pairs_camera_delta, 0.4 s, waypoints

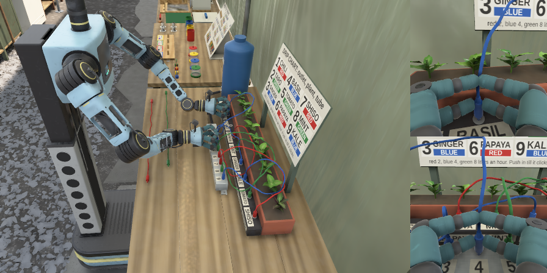R 68 -2 1332, 100 -3 8, 8 62 -78, 0, tips 19 -6 109, 19 7 109, -19 12 108, -19 -11 109. L 133 -146 1507, 100 6 -3, -6 64 -77, 0, tips 19 6 109, 19 -7 109, -19 -12 108, -19 11 108. Base. Camera 926, 3 -77 -63

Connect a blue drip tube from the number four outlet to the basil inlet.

R: position x=+0 y=+2 z=+1 rotation rx=+0.0 ry=-0.1 rz=+0.1 thumb thumb_x=+0 thumb_y=+6 thumb_z=-4 index index_x=+0 index_y=-10 index_z=-7 middle middle_x=+0 middle_y=-10 middle_z=-6 ring ring_x=+0 ring_y=+10 ring_z=-6 | L: position x=+0 y=+3 z=+2 rotation rx=+0.0 ry=-0.1 rz=+0.1 thumb thumb_x=+0 thumb_y=-6 thumb_z=-5 index index_x=+0 index_y=+9 index_z=-7 middle middle_x=+0 middle_y=+9 middle_z=-6 ring ring_x=+0 ring_y=-9 ring_z=-6 | base forward=+0 left=+0 turn_left=+0.0
